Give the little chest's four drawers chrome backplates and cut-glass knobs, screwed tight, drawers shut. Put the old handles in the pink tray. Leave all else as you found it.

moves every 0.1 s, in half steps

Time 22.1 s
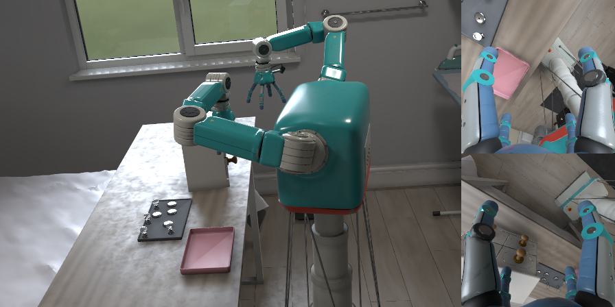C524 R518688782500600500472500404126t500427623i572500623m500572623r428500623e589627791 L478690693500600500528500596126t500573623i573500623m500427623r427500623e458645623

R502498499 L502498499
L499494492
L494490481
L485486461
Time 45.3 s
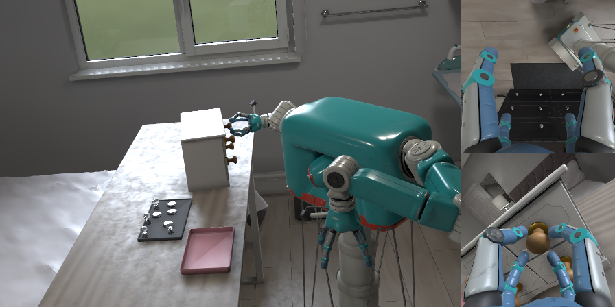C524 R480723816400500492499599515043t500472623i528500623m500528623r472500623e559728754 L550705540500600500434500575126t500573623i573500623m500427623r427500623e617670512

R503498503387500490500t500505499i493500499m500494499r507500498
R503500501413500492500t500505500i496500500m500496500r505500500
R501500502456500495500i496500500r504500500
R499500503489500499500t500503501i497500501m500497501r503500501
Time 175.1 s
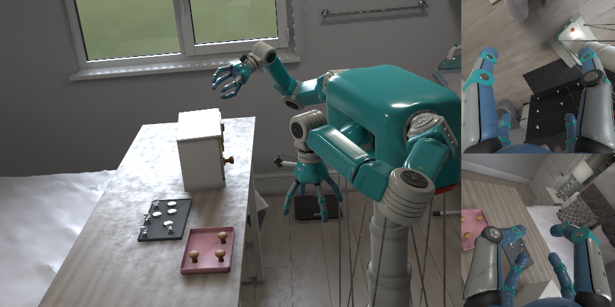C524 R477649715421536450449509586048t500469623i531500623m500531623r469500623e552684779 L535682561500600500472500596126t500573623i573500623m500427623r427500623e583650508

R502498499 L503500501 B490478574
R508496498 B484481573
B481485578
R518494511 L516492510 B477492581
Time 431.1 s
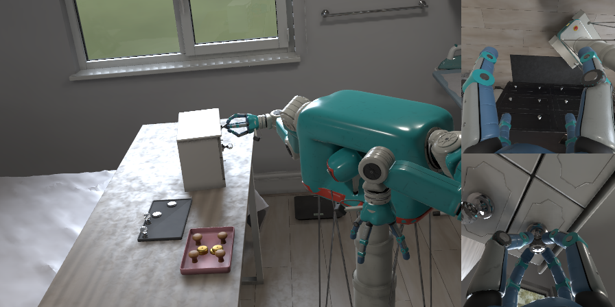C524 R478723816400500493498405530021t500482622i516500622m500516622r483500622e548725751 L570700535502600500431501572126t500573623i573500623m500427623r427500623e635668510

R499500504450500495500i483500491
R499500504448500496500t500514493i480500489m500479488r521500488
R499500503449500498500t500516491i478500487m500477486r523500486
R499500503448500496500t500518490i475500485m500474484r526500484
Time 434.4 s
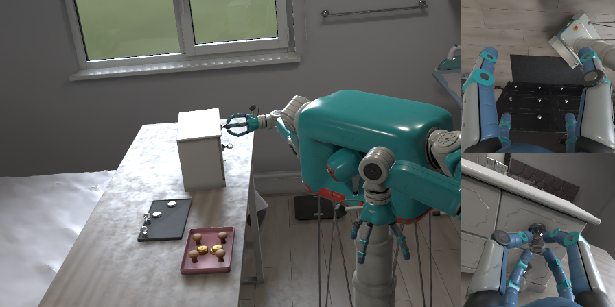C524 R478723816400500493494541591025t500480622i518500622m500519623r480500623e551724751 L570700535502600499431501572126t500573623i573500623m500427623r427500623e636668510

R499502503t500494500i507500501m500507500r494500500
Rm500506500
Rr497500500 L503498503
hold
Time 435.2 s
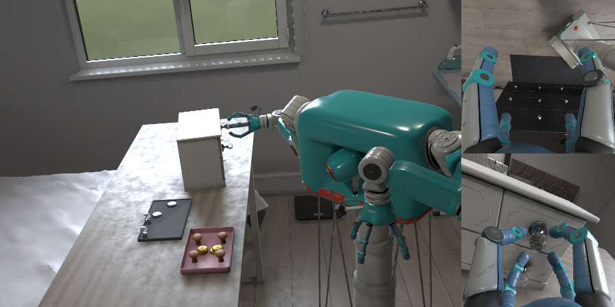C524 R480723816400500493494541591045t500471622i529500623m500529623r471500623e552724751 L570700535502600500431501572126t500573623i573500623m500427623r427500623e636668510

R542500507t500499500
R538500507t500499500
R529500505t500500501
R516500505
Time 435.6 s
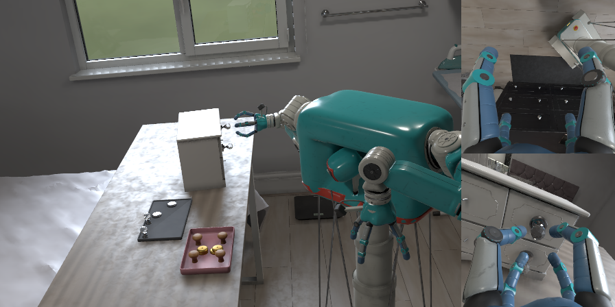C524 R487723816400500493494541591047t500470623i529500623m500530623r470500623e556723751 L570700535502600500431501572126t500573623i573500623m500427623r427500623e636668510

hold
hold
R503500501
R504504486499498496500
R503508465499494492500
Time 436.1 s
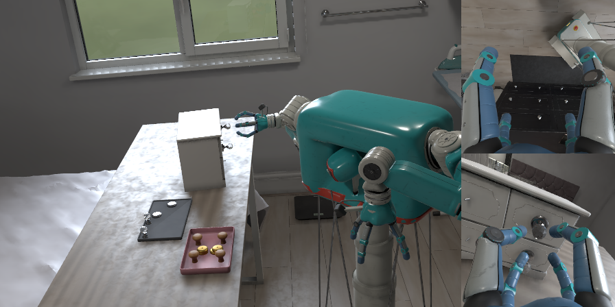C524 R488723815400501493494541591046t500470623i529500623m500530623r470500623e557724750 L570700535502600499431502572126t500573623i573500623m500427623r427500623e636668510

R505510431499490484500
R506514403497486478500
R509514386498484473500
R509512377501484470500
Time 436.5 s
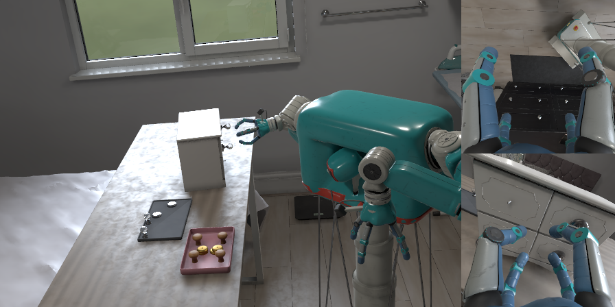C524 R488727795403517484493543590046t500470623i529500623m500530623r470500623e567731739 L570700535502600499431502572126t500573623i573500623m500427623r427500623e636668510

R512508374502482468500
R514502374506482467500e548508449
R512498374509482463500e540502460
R504494375512482460500e530496476
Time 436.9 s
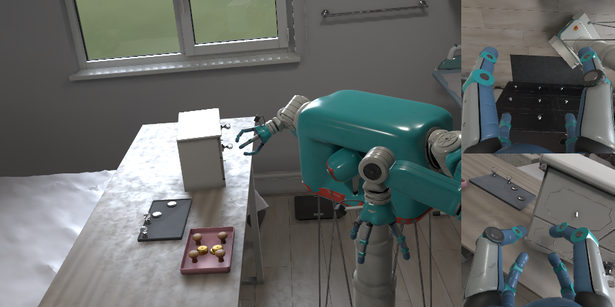C524 R490729771411538475493542590046t500470623i529500623m500530623r470500623e579732728 L570700535502600499431502572126t500573623i573500623m500427623r427500623e636668510

R488494378516482459500e509494501
R469494384520482458500e480496530
R441496397524484458500e434498563
R421498412526486462500e387498585
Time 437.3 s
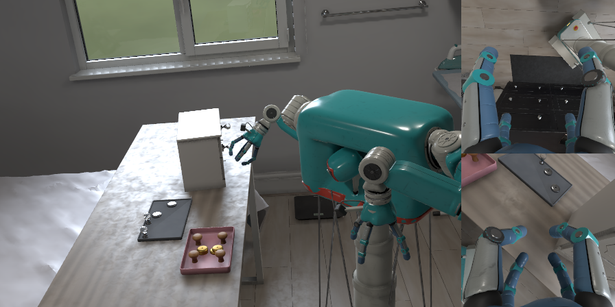C524 R485729744431567473494532595046t500470623i529500623m500530623r470500623e577730733 L570700535502600500431501572126t500573623i573500623m500427623r427500623e636668510

R408498429525486467500e349496587
R406498449520488472500e344476582
R425498470515492481500e375462568
R453500484511496488500e410470542
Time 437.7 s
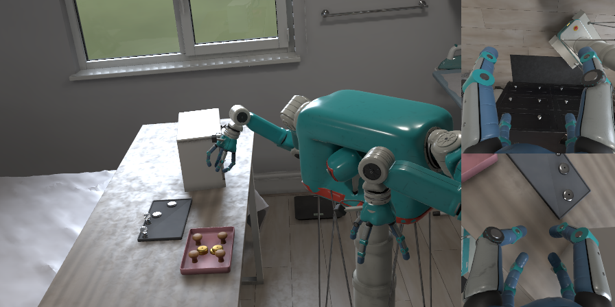C524 R464730730452586481490517598046t500470623i529500623m500530623r470500623e551725750 L570700535502600499431501572126t500573623i573500623m500427623r427500623e636668510

R479500494
hold
R503498501
hold
hold
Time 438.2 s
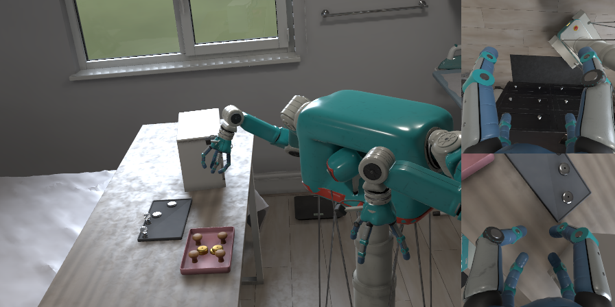C524 R461730728454587482490515598046t500470623i529500623m500530623r470500623e547723752 L570700535502600500431501572126t500573623i573500623m500427623r427500623e636668510

hold
hold
R503498501
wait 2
B501500505
B503500519
R502498499 B506500539
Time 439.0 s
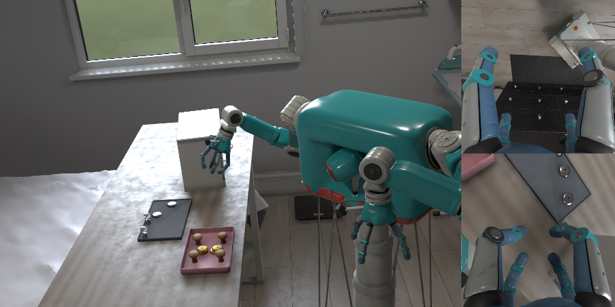C524 R460730726455587482488515598046t500470623i529500623m500530623r470500623e545723751 L572700535502600499430501571126t500573623i573500623m500427623r427500623e637668510

L504498501 B509501554
R501498497 B509504557
B507506550
B506509531
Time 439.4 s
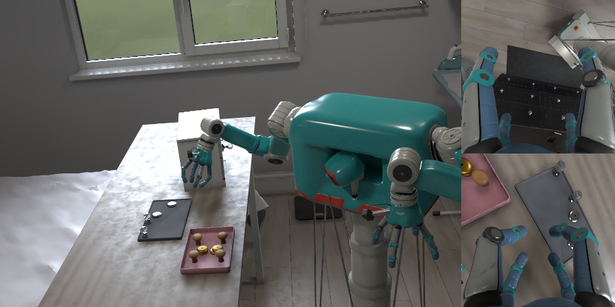C524 R443730701458587474472515595046t500470623i529500623m500530623r470500623e523723740 L586700531502600500419501558126t500573623i573500623m500427623r427500623e655668518

B503511511
R503500503 L501498502
hold
R504498505
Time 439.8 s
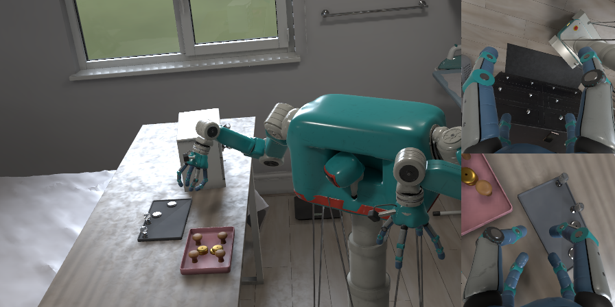C524 R441730697459587474470515594046t500470623i529500623m500530623r470500623e521723738 L587700530502600500418501557126t500573623i573500623m500427623r427500623e656668518

hold
hold
hold
hold
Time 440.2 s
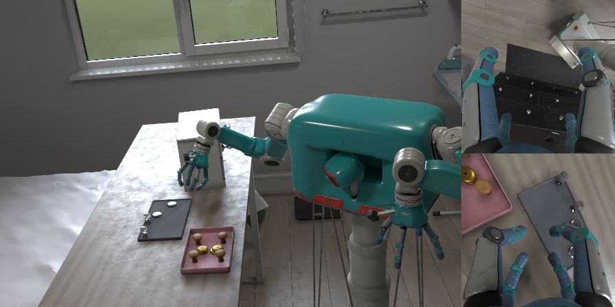C524 R442730698459587474471515594046t500470623i529500623m500530623r470500623e521723738 L587700530502600500418501557126t500573623i573500623m500427623r427500623e656668518

hold
R503498501i501500500 L503498501 B500500500
Rt500495502i508500502m500505502r492500502
Rt500481504i525500503m500518504r474500503
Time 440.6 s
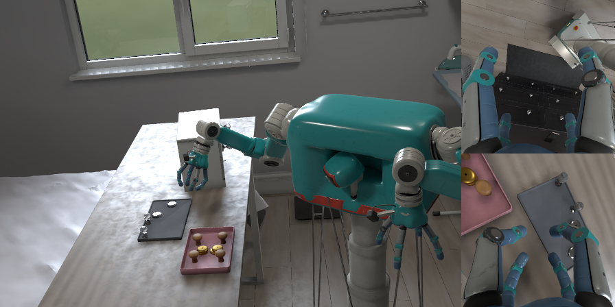C524 R441730697459587474471515594048t500470624i531500623m500531623r469500623e521723737 L586700529502600500418502557126t500573623i573500623m500427623r427500623e656668518

Rt500470503i549500497m500533503r449500495 L504498505
Rt500466499i556500486m500537499r443500485
Rt500475496i545500483m500528496r457500483
Rt500484496
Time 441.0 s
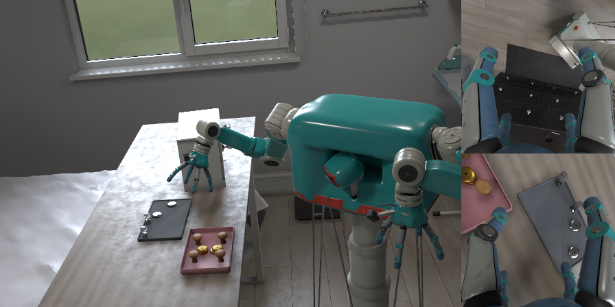C524 R441730698459587474471515594118t500435625i585500617m500566625r414500616e521723738 L587700530502600500418501557126t500573623i573500623m500427623r427500623e656668518

Ri511500492r490500493
Ri504500496r495500496
hold
Rt500504500i502500498m500496500
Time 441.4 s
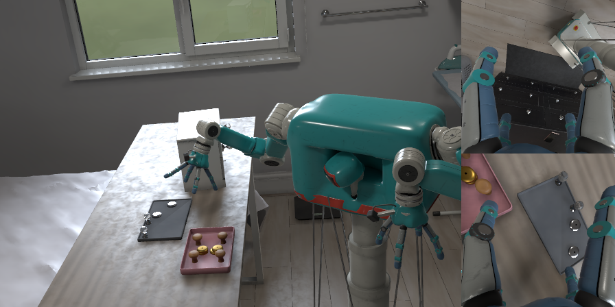C524 R442730698459587474471515594126t500427623i593500611m500572623r404500609e521723738 L587700530502600500418501557126t500573623i573500623m500427623r427500623e656668518

R501498502503500501500t500506500m500495500
R499498504504502501500t500506500m500495500
R497498505508504499500t500504500m500495500
R496498506511504501500t500503500m500495500
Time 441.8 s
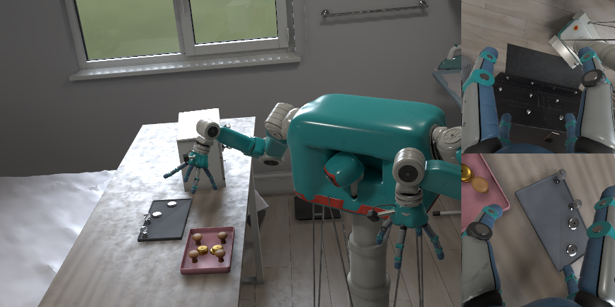C524 R441730698458588476472512595120t500433623i593500611m500567623r404500608e520723738 L587700530502600500418501557126t500573623i573500623m500427623r427500623e656668518

R493498504513506500500t500503500m500495500e459486505
R492500507515506499500t500506500m500495500e457476510
R490502508516506499500t500508500m500496500e456472512
R489502510515504499500t500505500m500495500e455474510
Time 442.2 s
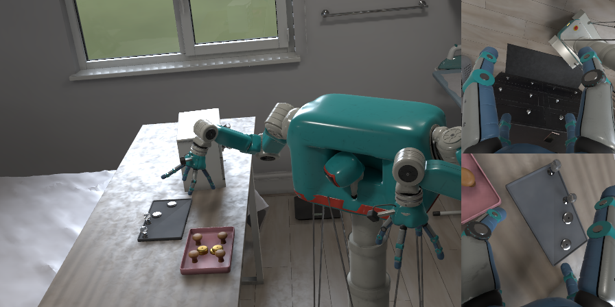C524 R439730699458590489476501597107t500440624i594500611m500560623r404500608e516718741 L587700530502600500418501557126t500573623i573500623m500427623r427500623e656668518

R485502511510502499500t500506500m500495500e458480505
R483504514506498498500t500503500m500495500
R478504518501496497500t500506500m500495500
R476508518498494494500t500503500m500495500
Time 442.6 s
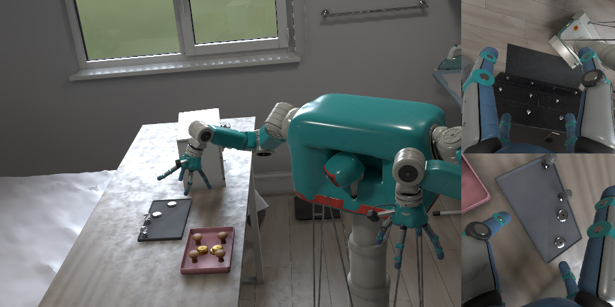C524 R434732702459591494476496597096t500446623i594500611m500555623r404500608e513715743 L587700530502600500418501557126t500573623i573500623m500427623r427500623e656668518

R476508518498494494500t500506500m500495500
R475508519500494494500t500504500m500495500
R474508517500496494500t500506500m500495500
R473508513502496493500t500503500m500495500
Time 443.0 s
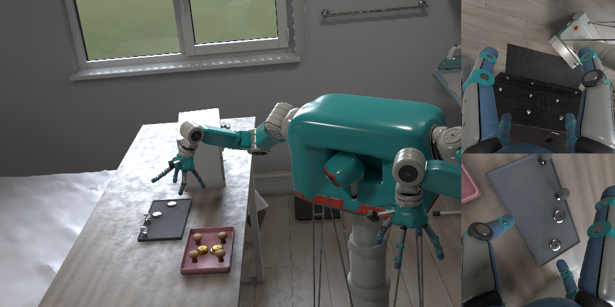C524 R429734706464593492472498596085t500451623i594500611m500549623r404500608e508713743 L587700530502600500418501557126t500573623i573500623m500427623r427500623e656668518

R472506511502496493500t500506500m500495500
R471506509502496493500t500503500m500495500
R471504509504498492500t500505498m500495499
R471502507503500491500t500504497m500495498
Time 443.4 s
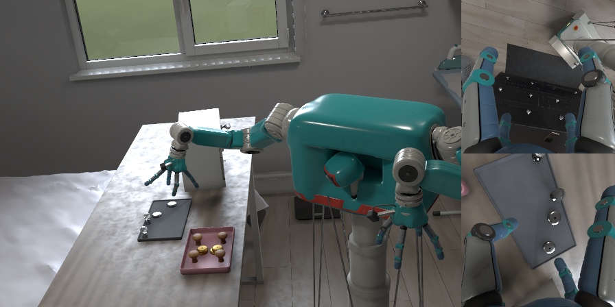C524 R422736707470595493469497595074t500456623i594500611m500544623r404500608e501711742 L587700530502600500418501557126t500573623i573500623m500427623r427500623e656668518

R470502505503500491500t500505496m500495496
R470502504503500491500t500502500m500497500
R468500504503500491500t500505499i501500499m500492498r501500502
R468498504505500488500t500503497i502500498m500495495r500500501
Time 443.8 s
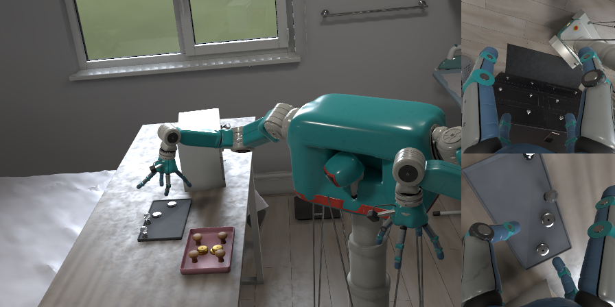C524 R415737708477597495469498595065t500461621i594500611m500539621r404500608e492707739 L587700530502600500418501557126t500573623i573500623m500427623r427500623e656668518

R470498505504502486500t500504495m500497495
R470500504504502486500t500502495m500499495
R472500503504502486500t500503496m500498495
R477498506503502484500m500496495r499500499
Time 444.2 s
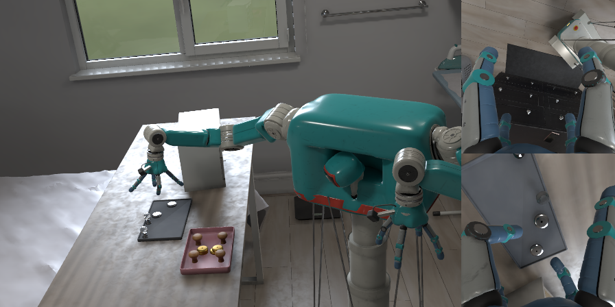C524 R408737709488599498470498595055t500466615i593500611m500534615r405500610e482702735 L587700530502600500418501557126t500573623i573500623m500427623r427500623e656668518

R481498506503502484500t500502498e448468469
R485498505502502487500t500502498e451464472
R491498505501502491500t500503497e463470478
R497498505500502494500t500501501m500497499e470478480
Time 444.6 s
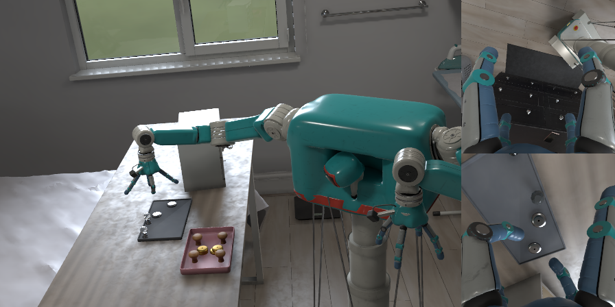C524 R404737709498600500471499596049t500468613i593500611m500531611r405500610e475696732 L587700530502600500418501557126t500573623i573500623m500427623r427500623e656668518

R501498504t500499501m500499500
Rt500500501
Rt500501498i503500497m500501500r498500498
hold
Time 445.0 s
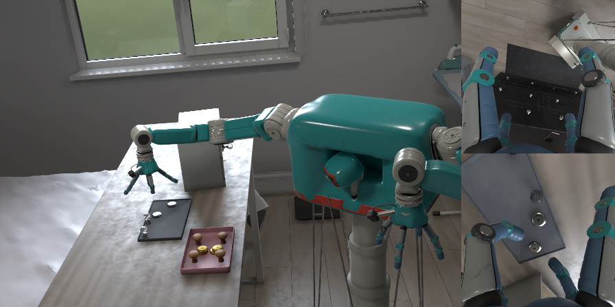C524 R404737710500600500472500596048t500468613i593500611m500529611r405500610e475695732 L587700530502600500418501557126t500573623i573500623m500427623r427500623e656668518

hold
hold
R504498501
hold
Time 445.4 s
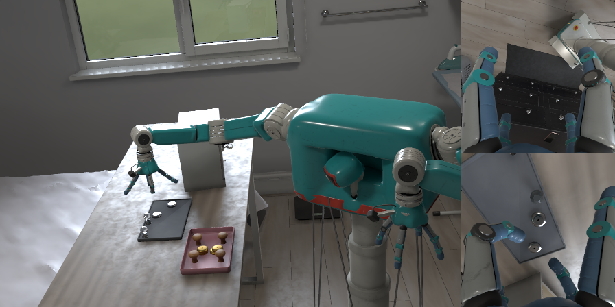C524 R404737710500600500472500596047t500469611i593500611m500530611r406500610e475695732 L587700530502600500418501557126t500573623i573500623m500427623r427500623e656668518

R504498501r497500497
hold
hold
R504510501
R503524503
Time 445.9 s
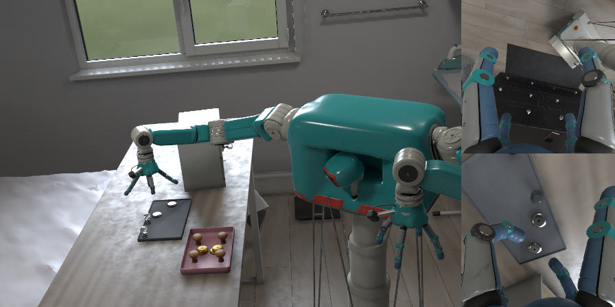C524 R404739710500600500472500596048t500469611i593500611m500530611r405500610e475695732 L587700530502600500418501557126t500573623i573500623m500427623r427500623e656668518

R504540505
R502548508
R504544505499502498500
R503530503
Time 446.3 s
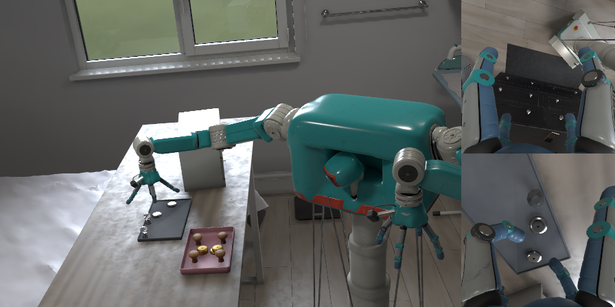C524 R404748711501600500472500596048t500469611i593500611m500530611r405500610e476699731 L587700530502600500418501557126t500573623i573500623m500427623r427500623e656668518

R503514503
hold
hold
R504506501
R504518501
